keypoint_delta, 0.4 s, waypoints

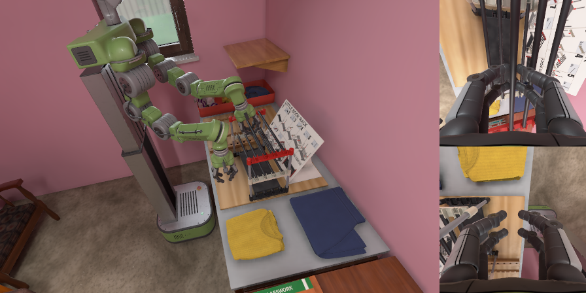R -68 711 610, 0 100 0, -98 0 -20, 18, tips 19 -17 147, 18 17 147, -18 17 146, -18 -17 146. L 75 632 826, 28 96 9, 94 -29 19, 6, tips 18 11 146, 18 -11 146, -18 -11 146, -18 11 146. Base. Camera 952, -9 66 75, 99 13 0

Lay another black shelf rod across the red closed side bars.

R500500500504500501496500499t500500500i500500500m500500500r500500500 L498507506497503491509499493t500488494i500518492m500518492r500481491 B500500500
